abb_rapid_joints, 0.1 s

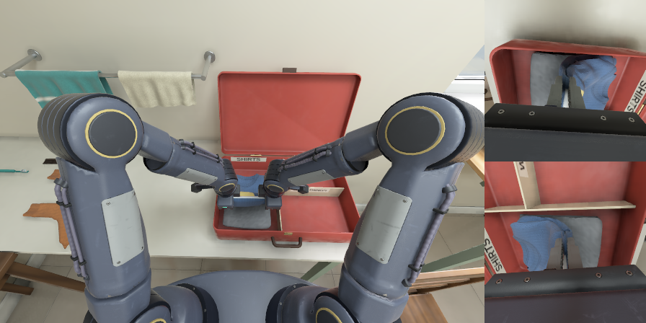R joints -15 35 5 122 -60 30 -18, 413 -97 127, 23 0 -97, -97 1 -23, 7. L joints -28 40 -3 117 -50 29 -21, 415 51 126, 23 0 -97, 97 -1 23, 9. Torso joints 547. Base. Head 0 50. Camera 50 0 776, 64 0 -77, 0 -100 0
T_ROB_R: MoveAbsJ [-15.5,35.4,5.0,121.5,-59.9,30.1,-18.0], vmax, fine, tool0;
T_ROB_R: g_MoveTo 6.9;
T_ROB_L: MoveAbsJ [-28.4,39.6,-2.6,117.4,-50.1,29.0,-20.6], vmax, fine, tool0;
T_ROB_L: g_MoveTo 9.1;
Set_torso [547.1];
Set_base [0.0,0.0,0.0];
Set_head [0.0,50.1];

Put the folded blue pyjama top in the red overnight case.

T_ROB_R: MoveAbsJ [-15.5,35.8,4.8,121.9,-60.0,29.8,-17.6], vmax, fine, tool0;
T_ROB_R: g_MoveTo 4.7;
T_ROB_L: MoveAbsJ [-28.8,39.9,-3.1,118.1,-50.5,28.3,-19.8], vmax, fine, tool0;
T_ROB_L: g_MoveTo 4.8;
Set_base [0.0,-0.2,0.0];
Set_head [-0.2,50.0];
